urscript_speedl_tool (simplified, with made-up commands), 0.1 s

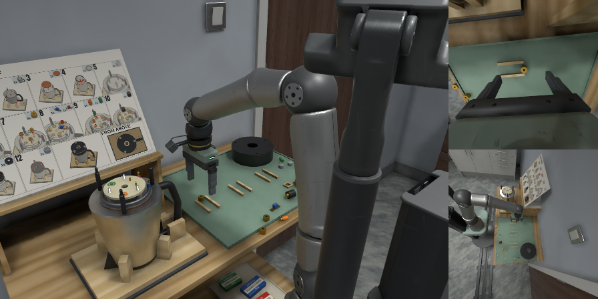R -71 550 871, 0 100 -1, -64 1 77, 95. Base. Camera 620, 0 45 89, 100 0 0

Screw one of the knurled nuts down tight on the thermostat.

speedl(in_tool([-0.001, -0.003, 0.007, 0.00, 0.00, 0.00]), a=5)
rq_move(35)
set_base([0.000, 0.000, 0.00])
